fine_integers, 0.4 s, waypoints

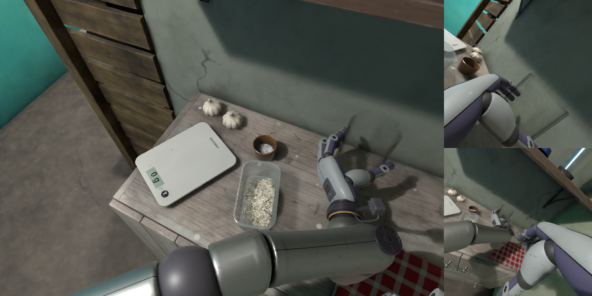R 508 0 313, 0 0 -100, 93 38 0, 106, tips 16 -12 136, 28 115 137, 6 116 138, -18 116 134. L 819 269 83, 96 24 -14, 24 -97 0, 96, tips 17 11 135, 27 -102 138, 5 -101 138, -16 -102 134. Camera 421 58 646, 20 54 -82, 89 -45 -8
50811,3,31290,-17542,-26060,-1,10560,1640,-1215,13572,2838,11469,13733,550,11575,13786,-1762,11578,13387,81860,26932,8303,-22414,-2738,-19421,9627,1736,1090,13533,2719,-10229,13784,550,-10146,13804,-1642,-10247,13366

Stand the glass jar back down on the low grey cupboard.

50802,12,31297,-17541,-26061,-3,10560,1639,-1213,13573,2838,11469,13733,550,11575,13786,-1762,11577,13388,81564,26936,8353,-22442,-2775,-19410,10560,1772,2301,13088,2846,-11824,13549,550,-11940,13613,-1765,-11804,13223
